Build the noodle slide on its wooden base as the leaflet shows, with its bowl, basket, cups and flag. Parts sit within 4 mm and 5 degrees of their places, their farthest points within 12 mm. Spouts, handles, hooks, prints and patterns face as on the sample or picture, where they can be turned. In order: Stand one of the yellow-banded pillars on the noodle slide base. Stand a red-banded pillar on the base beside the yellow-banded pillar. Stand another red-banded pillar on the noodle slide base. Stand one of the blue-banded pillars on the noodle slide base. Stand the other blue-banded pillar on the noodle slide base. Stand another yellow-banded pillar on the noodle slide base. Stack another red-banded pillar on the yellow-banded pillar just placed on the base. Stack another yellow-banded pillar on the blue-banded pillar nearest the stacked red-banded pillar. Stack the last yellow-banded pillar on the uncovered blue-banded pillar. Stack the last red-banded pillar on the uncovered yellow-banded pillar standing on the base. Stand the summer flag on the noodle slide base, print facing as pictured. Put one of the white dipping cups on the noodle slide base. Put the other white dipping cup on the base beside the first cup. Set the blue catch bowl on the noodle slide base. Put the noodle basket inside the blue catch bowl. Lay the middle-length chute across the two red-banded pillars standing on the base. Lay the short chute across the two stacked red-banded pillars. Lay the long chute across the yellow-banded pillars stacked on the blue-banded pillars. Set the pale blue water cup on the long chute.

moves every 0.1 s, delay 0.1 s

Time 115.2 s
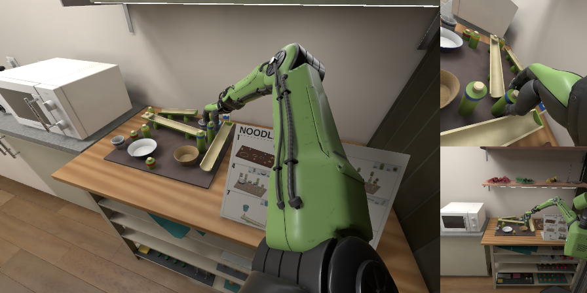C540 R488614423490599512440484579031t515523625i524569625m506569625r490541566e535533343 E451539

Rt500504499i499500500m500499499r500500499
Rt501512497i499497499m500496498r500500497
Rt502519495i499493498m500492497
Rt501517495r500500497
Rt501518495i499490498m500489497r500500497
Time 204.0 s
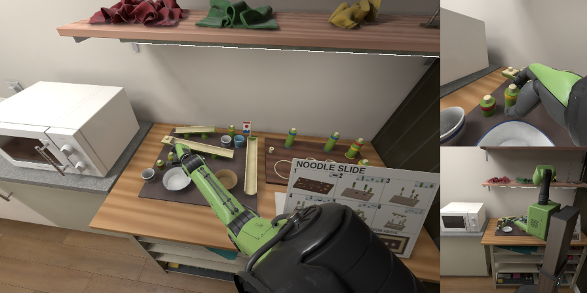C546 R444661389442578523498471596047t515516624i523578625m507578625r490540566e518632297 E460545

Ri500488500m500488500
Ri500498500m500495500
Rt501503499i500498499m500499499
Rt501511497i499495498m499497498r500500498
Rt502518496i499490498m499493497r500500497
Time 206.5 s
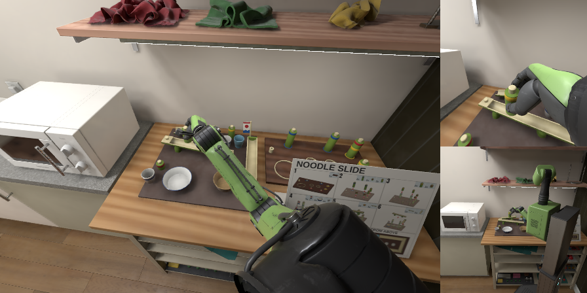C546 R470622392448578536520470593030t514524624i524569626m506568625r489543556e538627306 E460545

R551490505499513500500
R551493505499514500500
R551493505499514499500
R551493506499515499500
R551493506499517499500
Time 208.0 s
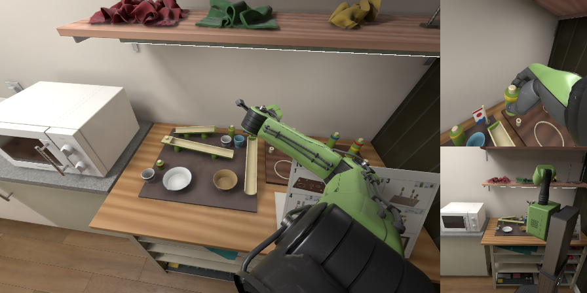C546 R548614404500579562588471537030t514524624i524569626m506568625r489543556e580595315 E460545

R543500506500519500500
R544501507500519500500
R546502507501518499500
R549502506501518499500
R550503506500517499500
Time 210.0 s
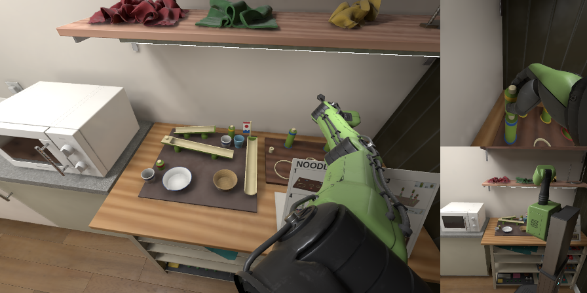C546 R635628414534578552594471482030t514524624i524568625m507568625r489543556e578586322 E460545

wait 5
R500500500500501501500
R500500500500501503500
R500501500500502503500
R500501500500502503500
R500501500500502503500
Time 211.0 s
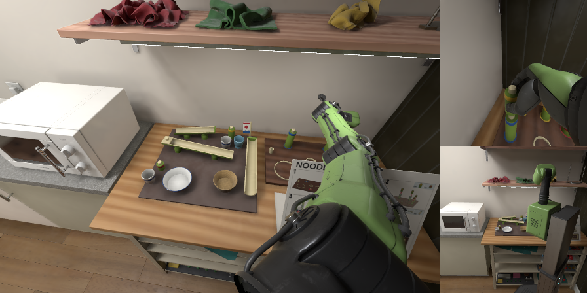C546 R635628414533580551594474480030t514524624i524568625m507568625r489543556e576586324 E460545

R500500500500502503500
R500504499500500502500
R499506500
R500507499500498500500
R500507499500498500500t504520494i498489497
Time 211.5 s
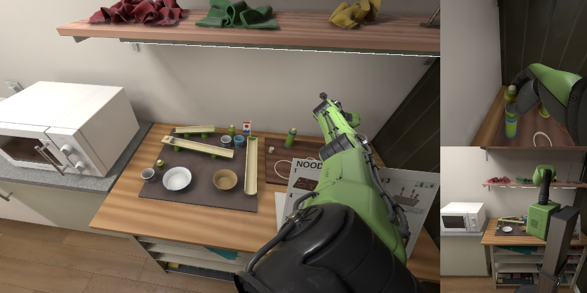C546 R635630414530581550595478479030t514524624i524568625m507568625r489543556e575586325 E460545

R500507500500497500500
R500507501500497500500
R500509500500497500500
R501510500500497500500
hold
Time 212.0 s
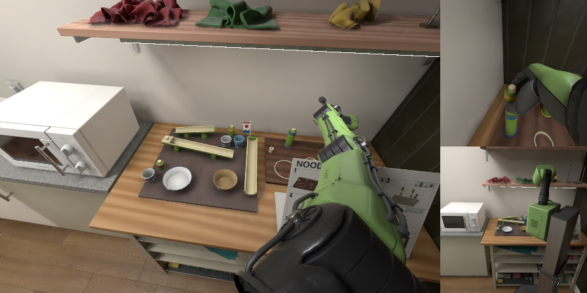C545 R635633414528581552596477483030t516524624i524569625m507568625r489543556e575587325 E460545

hold
R499504500
Rt500520495
Rt500515497i499491498m500495499
R499502500t500505499i500497499m500498499
R499501500500501501500t500499500i500501500m500501500
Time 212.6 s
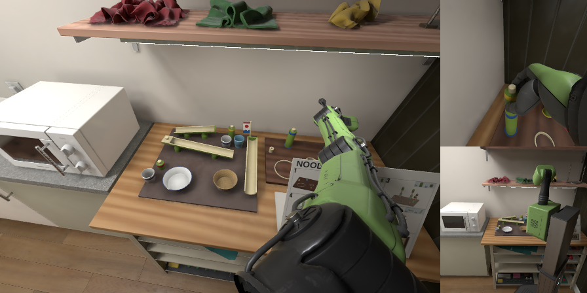C545 R635634415528581552596477485030t516524624i524569625m507568625r489543556e575587324 E460545

R500501500t501498500i500502500m500502500
R500499501t501497500i500503500m500503500
R499492501499502500500t500496500i500504500m500504500
R499484500500504500500t499493500i500507500m500508500r500498504
R500477501500505500500t499495500r500499505
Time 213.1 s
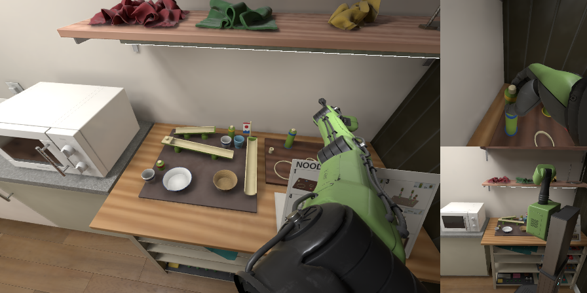C546 R635633414528581551596478482039t517519624i524574625m507572625r489543556e575586325 E460545

R499470501500506500500r501499505
R495462502499505500500t499500500r501499506
R489458504497503500500t499500500
R477461510496498500500r500499504
R464470514495492501500
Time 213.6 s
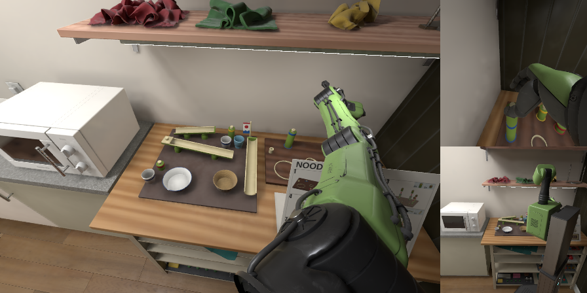C546 R632614416532582547594477476048t515515624i524578625m507578625r490540564e576579327 E460545

R455481516493489501500
R452489516492486502500
R451494516492484501500
R452496515492483500500
R453499513493483500500
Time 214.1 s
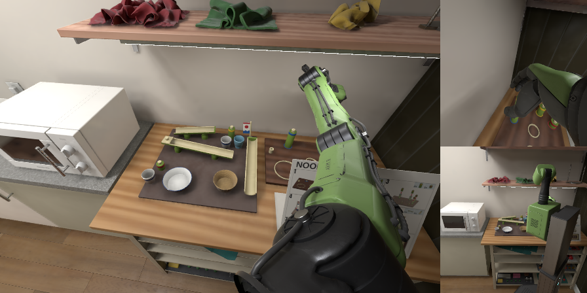C546 R609607423521588542597477499048t515515624i524578625m507578625r490540566e572581329 E460545

R455499512493483500500
R456500511493483499500
R457500511494483499500
R458501510494483499500
R458501510494483498500
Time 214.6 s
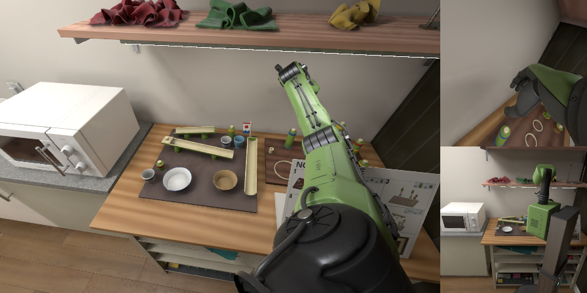C546 R584606429510593534592478533048t515515624i524578625m507578625r490540566e564585331 E460545

R458500509495482498500
R459500509495482497500
R459500509496482497500
R459501508496483497500
R459501508497483497500
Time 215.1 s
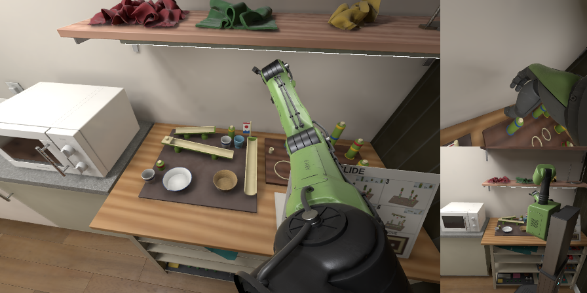C546 R558607433505596527572478566048t515515624i524578625m507578625r490540566e553589334 E460545

R459501508497482496500
R459500508497482496500
R459500508498483496500
R459499508498483496500
R459496509498483497500
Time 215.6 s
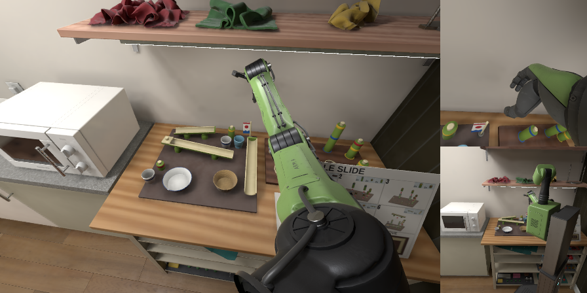C546 R536607437504597523544478587048t515515624i524578625m507578625r490540566e541590337 E460545

R464495508498486497500
R471496507498489498500
R484497504499494499500
R495499501500498500500
hold
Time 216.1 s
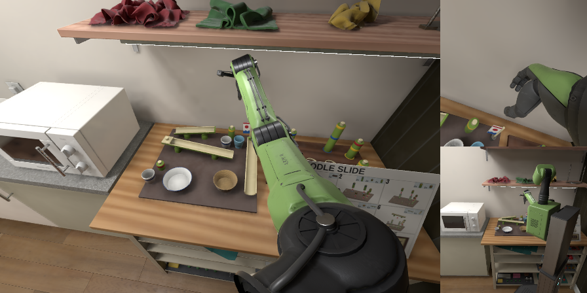C546 R522606440504598520525479595048t515515624i524578625m507578625r490540566e533586339 E460545

R500500500
hold
hold
R500501500e500503500
R500506500e500508500
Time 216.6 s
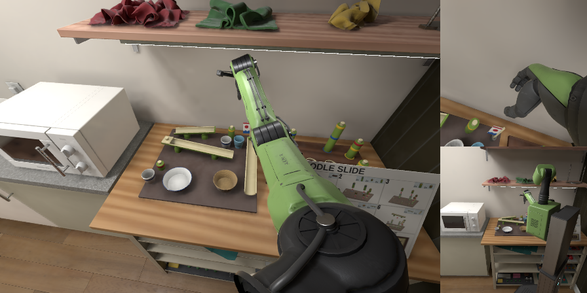C546 R521605440503598521525479595048t515515624i524578625m507578625r490540566e533587339 E460545

R500512500e500513500
R500518500e500518500
R500524500e500522499
R500526500e501524499
R500524500e500523499
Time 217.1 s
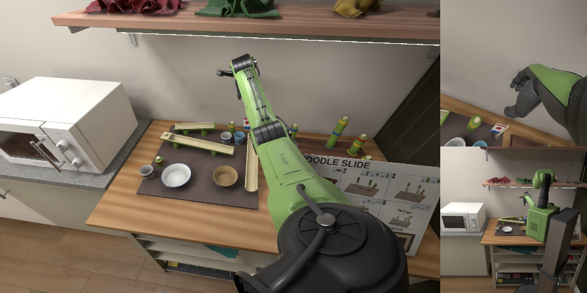C546 R522606440503598520525479595048t515515624i524578625m507578625r490540566e533586339 E460545

R500523499e500523499
R500521499e500522500
R500520500e500521500
R500520500e500521500
R500522500e500522500
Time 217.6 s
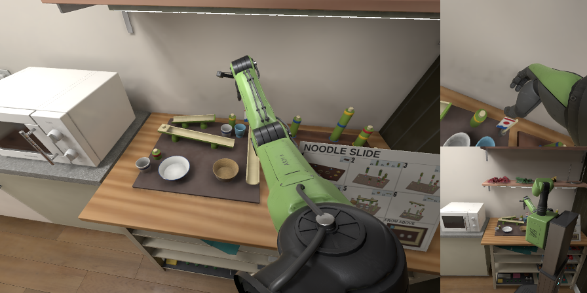C546 R522607440504598520525479595048t515515624i524578625m507578625r490540566e533587339 E460545

R500522500e500522500
R499521500e500522500
R499521499e500522500
R500519499e500521500
R500515500e500518501
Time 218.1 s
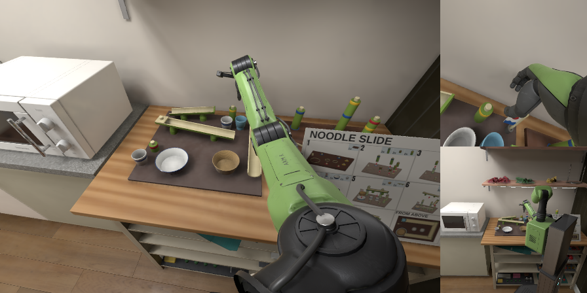C546 R521607440503598520525479595048t515515624i524578625m507578625r490540566e533588339 E460545

R500508500e500511501
hold
hold
hold
hold
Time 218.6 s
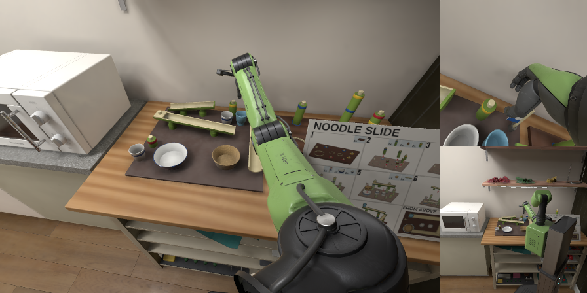C546 R521605440503598521525479595048t515515624i524578625m507578625r490540566e533586339 E460545

R488497499498497500500
R477496498497494500500
R478503499497494499500
R487512501497496499500
R495510501498498500500
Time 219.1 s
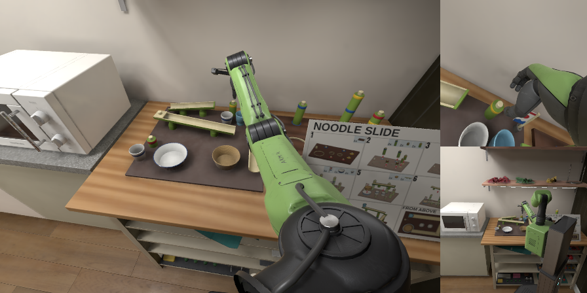C545 R515605440503598517518482597048t515515624i524578625m507578625r490540566e528585340 E460545

hold
R499500500
hold
R500502500
R500511500
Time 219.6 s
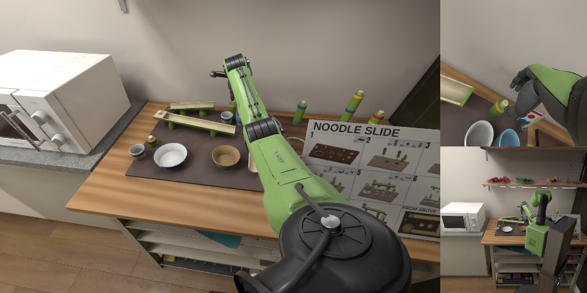C546 R513607440503599516517484597048t515515624i524578625m507578625r490540566e527584340 E460545

R500521500
R499524500
R499522500
R500518500
R500514500
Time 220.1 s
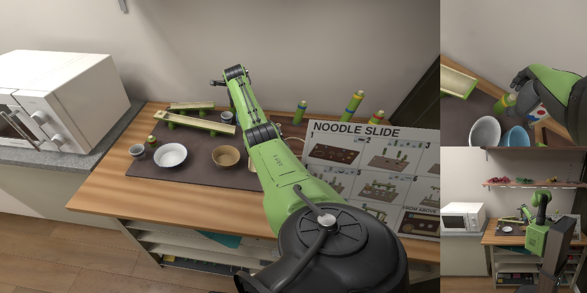C546 R513618440503599516517484597048t515515624i524578625m507578625r490540566e527588338 E460545

R500508499
hold
hold
Rt500504500i500495500m500496500
Rt500512500i500488500m500489500
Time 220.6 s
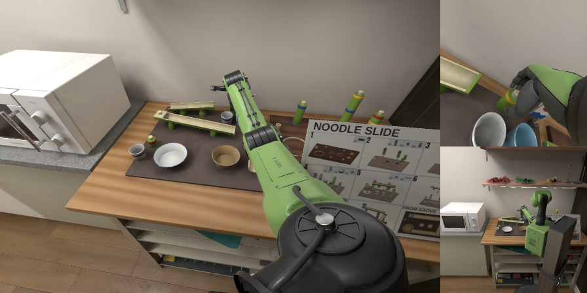C546 R513621440503599516517484597047t515516624i524577625m507577625r490540566e527589338 E460545

Ri500488500m500489500
Rt500511500m500489500
Rt500499500i499499500m499500500
Rt501507498i499496499m499497499r500500499
Rt501516496i499493498m499494497r500500497
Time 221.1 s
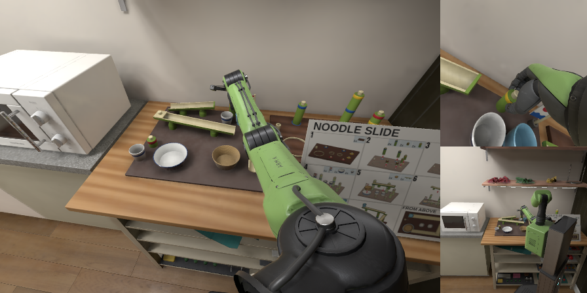C546 R513621440503599516517484597032t515522625i524568626m506569626r490540566e527589338 E460545

Rt502521494i499490497m500491496
Rr500500497
Rt502520494i498489497m500490497r500500497
hold
Rr500500497
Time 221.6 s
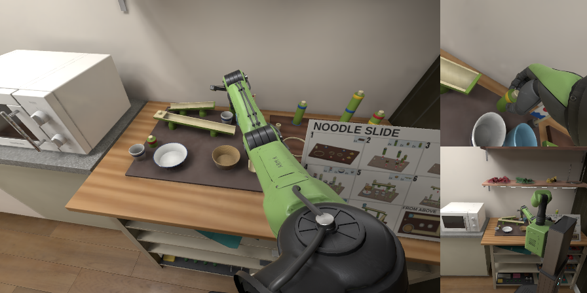C546 R513621440503599516517484597028t515524624i524567625m506568625r490540561e527589338 E460545

Rt501520495r500501497
hold
R500499500
R500494500r500501498
R499487500
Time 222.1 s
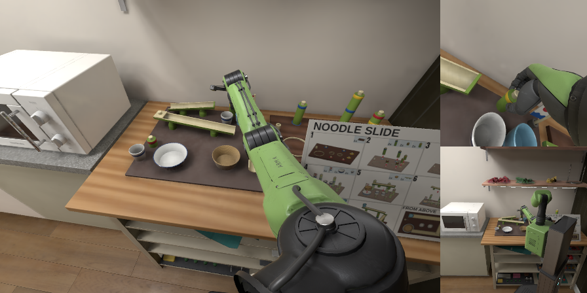C546 R513620440503599516517484597028t515524624i524567625m506568625r490541558e527589338 E460545

R500481500
R500481500r500501499
R500487499
hold
hold
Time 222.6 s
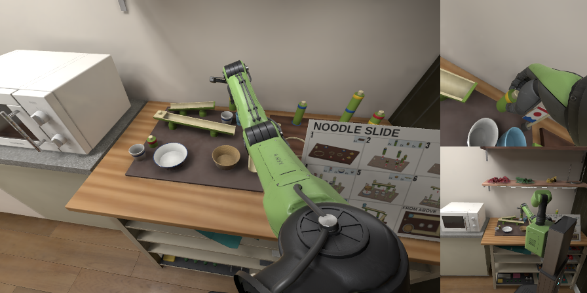C546 R513613440503599516517484597028t515524624i524567625m506568625r490543556e527586339 E460545

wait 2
R500500500
R500498500
R500494500e500493500
R500487500e500486500
R500481499e500481500
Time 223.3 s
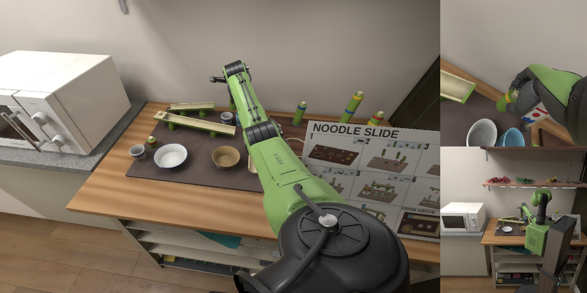C546 R513613440503599516517484597028t515524624i524567625m506568625r490543556e527586339 E460545

R500476499e500478500
R500472500e500476501
R500475500e500477501
R500478500e500478500
R500479500e500478500
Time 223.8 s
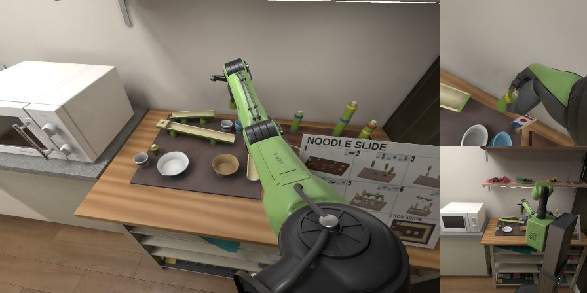C546 R513611440503599516517484597028t515524624i524567625m506568625r490543556e527587339 E460545

R500477499e500478500
R499478499e500479500
R500479500e500479500
R500480500e500479500
R500478500e500478500
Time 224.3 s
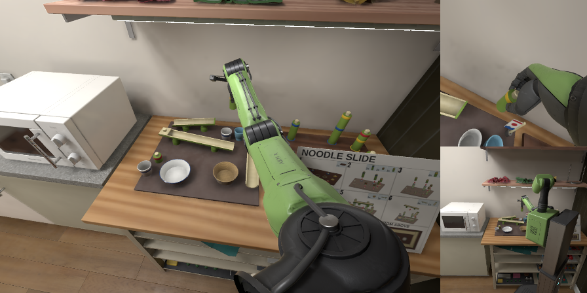C546 R513611440503599516517484597028t515524624i524567625m506568625r490543556e527587339 E460545

R500478499e500478500
R500480499e500479500
R500485500e500481499
R500491500e500488500
hold
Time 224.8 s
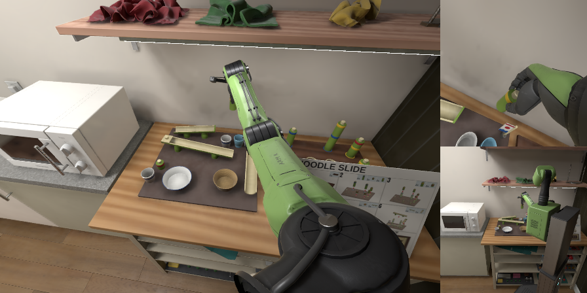C545 R513613440503599516517484597028t515524624i524567625m506568625r490543556e527586339 E460545

hold
hold
hold
R512499497500504500500
R525500494500509500500t500521495i499490498
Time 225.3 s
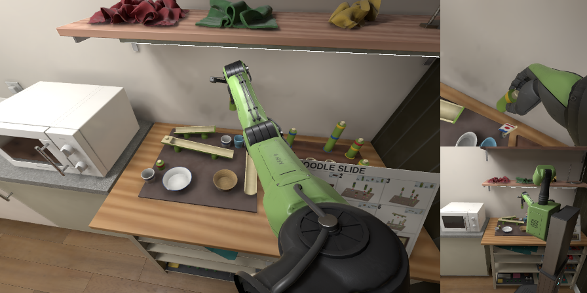C546 R515613439503599515519484597028t515524624i524567625m506568625r490543556e529587339 E460545

R536500492500512501500
R543500491499514501500
R546499491499515500500
R547499490499516500500
R548499489499516500500
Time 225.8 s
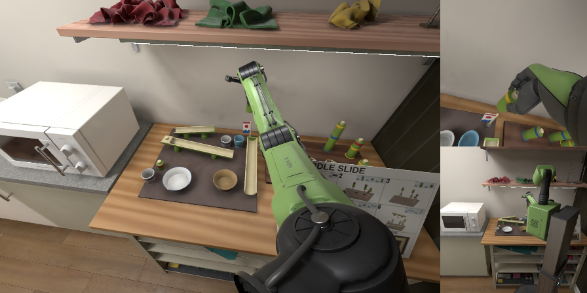C546 R538613435506599513544486588028t513524625i524567626m506568625r490543556e541589337 E460545

R548500488499516500500
R548500488499517500500t503521494
R547500487499517500500
R546500487499517500500
R545502486499517500500
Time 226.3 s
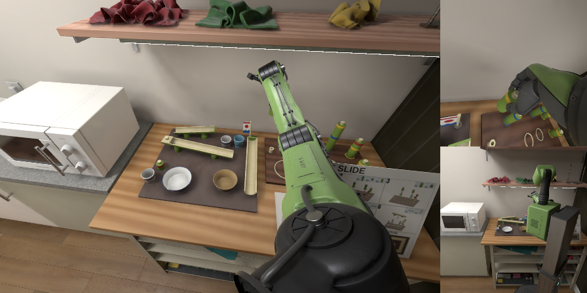C546 R564613429509599509570487570028t514524625i524567626m506568625r490543556e553587335 E460545

R544505486500517500500
R541509486500516499500
R535514487500513499500
R526519489500511500500
R515521493500507500500
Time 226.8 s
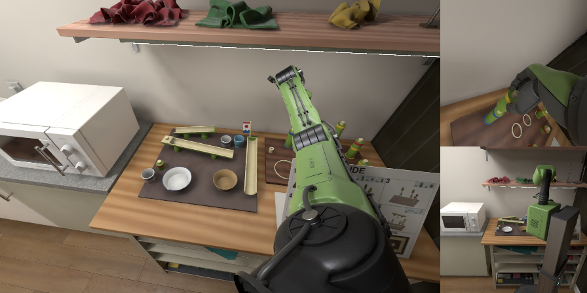C546 R585620422511599506587487548028t514524625i524567626m506568625r490543556e560585333 E460545

R506519497
R501512499
hold
R500499499500500500500
hold
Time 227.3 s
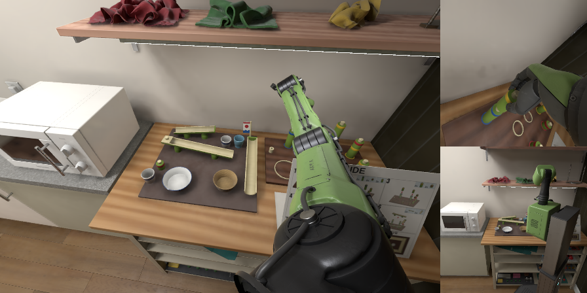C546 R587625422512599506588487546028t514524625i524567626m506568625r490543556e560587332 E460545

hold
hold
R499501500501501501500
R499503500502502501500
R500505500
R500506500
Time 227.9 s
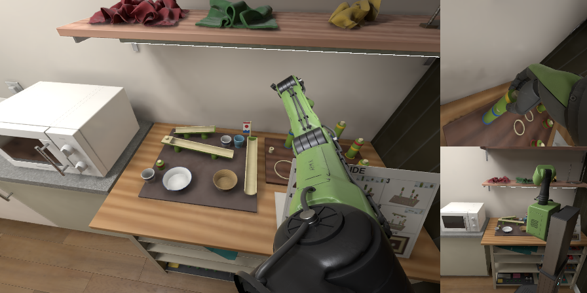C546 R587627422511599507589487545028t514524625i524567626m506568625r490543556e560587332 E460545

R500507500t504521494i498490497
R500508500
R500508499
R499508499
R499509500
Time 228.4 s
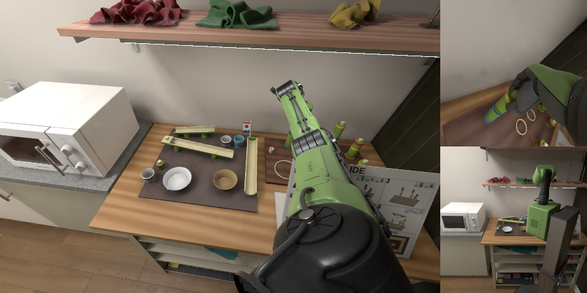C545 R587630422511599507589487545028t516524625i524567626m506568625r490543556e560588332 E460545

R500509500500499500500
R500506501
Rt501520494
hold
hold
R500502500t500510498i499495499m500495499
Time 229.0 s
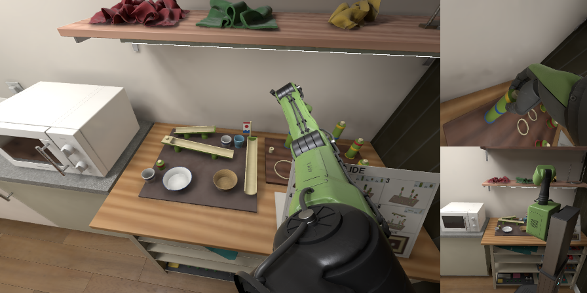C545 R587632422511599508588487545028t515524624i524567626m506568625r490543556e559589332 E460545

R500500500t501500500i500501500m500500501
R500500500t500499500i500502500m500502500
R499499500t500498500i500503500m500503500
R499494500500501500500t500497500i500504500m500504500
R500488500t500493500i500508500m500508500r500499502
R500482500500501500500i500508500r500499505
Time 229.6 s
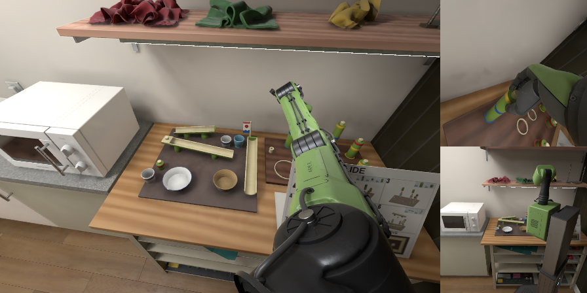C546 R586631422511599507589487545035t515522624i524571626m506571626r490543556e559589332 E460545

R500479500r500499506
R500476500r500499505
R500477500r500499505
R500485499r500499504
hold
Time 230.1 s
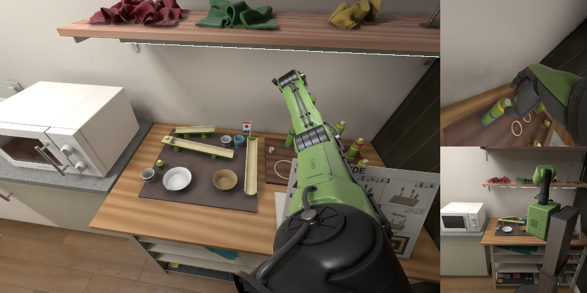C546 R587620422511599507589487544048t515515624i524578626m506578625r490541563e561585333 E460545

hold
hold
hold
R486496502500497500500
R471493504499493500500
R459492504499490501500
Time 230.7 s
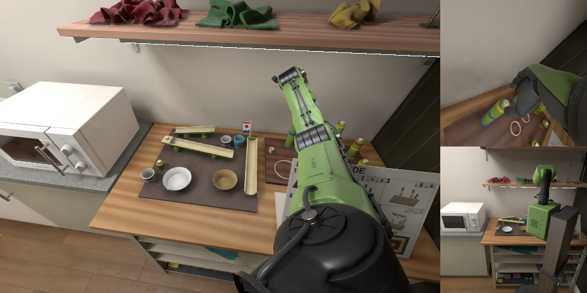C546 R584618422511599507588487545048t515515624i524579626m506578625r490541566e560585333 E460545

R451492504498488502500
R448493503498487502500
R447495501498488503500
R446497499497488504500
R446497498496487503500
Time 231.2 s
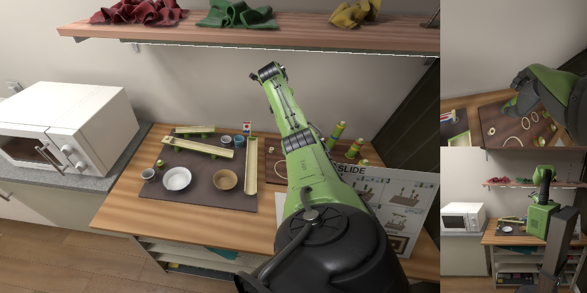C546 R555614423505600505575493566048t515515624i524579626m506578625r490541566e549590335 E460545

R446498496497486502500
R446499493498485501500
R446500490499483500500
R447500488500482499500
R447500486501482499500
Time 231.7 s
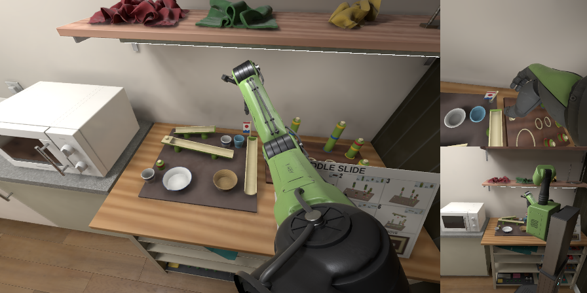C546 R529613419502600502556497583048t515515624i524579626m506578625r490541566e540595334 E460545

R447500485501482500500
R447501484501483501500
R448502483500483501500
R448502483500482501500
R448501483500482501500
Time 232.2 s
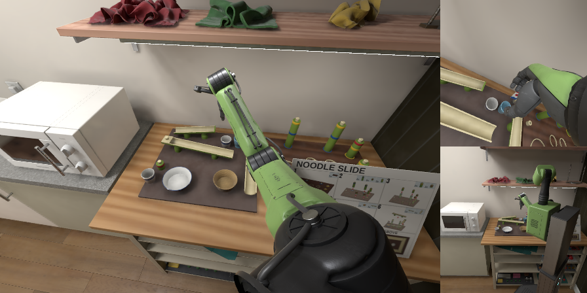C546 R501614410502600505525495597048t515515624i524579626m506578625r490541566e529603330 E460545

R448501483499482501500
R447501483499482501500
R447501482499482501500
R447501482499483501500
R448502483499483501500
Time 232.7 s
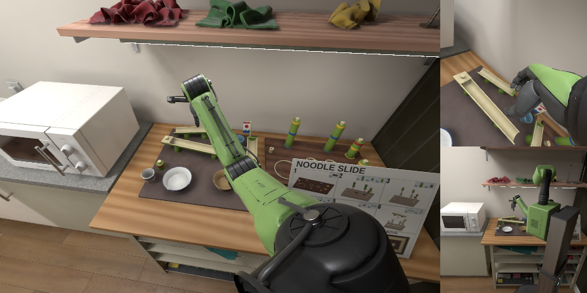C546 R473615400499600504491496599048t515515624i524579626m506578625r490541566e514608325 E460545

R448505483499483500500
R450511482499483500500
R451517482500484500500
R456526484499486500500
R462535486499488500500
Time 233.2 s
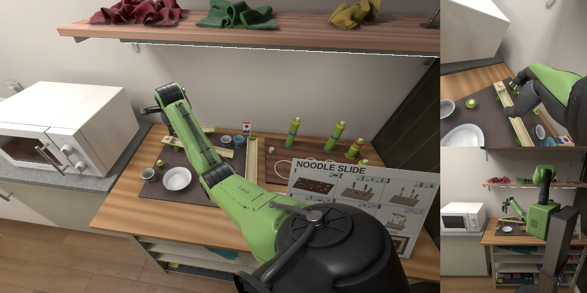C546 R443621390498600502457498590048t515515624i524579626m506578625r490541566e495608317 E460545

R469543488499490499500
R477547490499491499500
R485545493500494500500
R491541495500497500500i500499500
R495534497500498500500
